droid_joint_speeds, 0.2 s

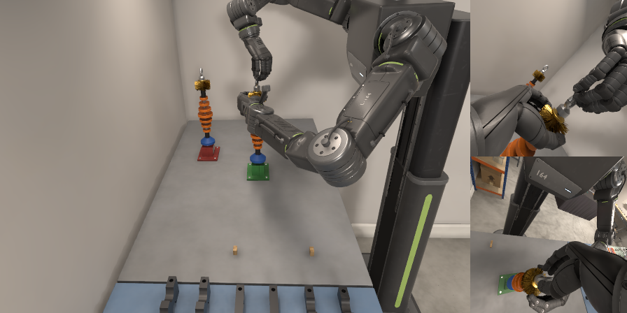R joints 112 36 -107 108 130 -73 -75, 406 -78 362, 16 -14 -98, -72 66 -21, 17, tips 12 24 104, 18 54 105, 3 54 105, -10 54 102, -23 56 91. L joints 44 40 -72 109 134 -14 6, 416 -66 297, -43 -90 -9, -90 43 -1, 49, tips 14 -8 104, 17 -70 105, 4 -70 105, -10 -69 102, -24 -67 92. Torso joints 839. Base. Camera 412 975 663, 7 -87 -49, -100 -5 -4

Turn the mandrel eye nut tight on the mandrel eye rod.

[0.34, -0.32, -0.60, -0.13, 0.30, -0.02, -1.20, 0.79, 0.000, 0.000, 0.000, 0.000, 0.000, 0.000, 0.000, 0.000, 0.000, 0.000, 0.000, 0.000, 0.000, 0.000, 0.000, 0.02, 0.00, -0.02, 0.01, -0.01, 0.01, 0.02, 0.58, 0.000, 0.000, 0.000, 0.000, 0.000, 0.000, 0.000, 0.000, 0.000, 0.000, 0.000, 0.000, 0.000, 0.000, 0.000, -0.003, 0.000, 0.000, 0.00]
